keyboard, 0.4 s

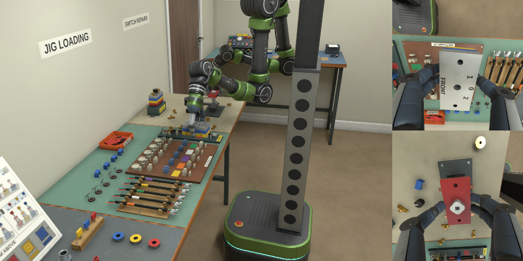R 86 626 1895, 0 100 0, 96 0 -27, 43, tips 0 -30 145, 12 30 146, -12 30 146. L -13 565 1243, 0 100 1, -32 0 -95, 42, tips 0 29 145, 12 -30 146, -12 -30 146. Base. Camera 743, -1 41 91, 100 2 0

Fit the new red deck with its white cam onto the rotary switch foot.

R> f9 w1 x15 L> x15
